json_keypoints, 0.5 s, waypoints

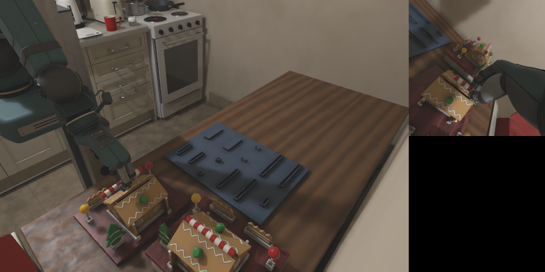R 8 525 1020, -1 0 -100, -6 100 0, 8, tips 15 34 124, 23 57 125, 6 58 125. Base. Camera 169 940 1456, -57 -55 -61, -70 72 0
{"arm": {"points": [8.8, 525.3, 1139.5, 9.1, 511.4, 1019.5, 7.3, 539.5, 1019.5], "thumb": [14.6, 34.2, 124.2], "index": [23.1, 57.1, 124.9], "middle": [6.1, 57.6, 125.4]}, "base": [0.0, 0.0, 0.000]}

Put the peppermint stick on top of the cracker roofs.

{"arm": {"points": [-10.3, 535.9, 1122.6, -12.4, 517.0, 1003.7, -13.7, 536.9, 1002.3], "thumb": [15.2, 43.3, 121.7], "index": [22.5, 52.9, 123.6], "middle": [5.7, 53.6, 123.0]}, "base": [0.2, 0.0, 0.000]}
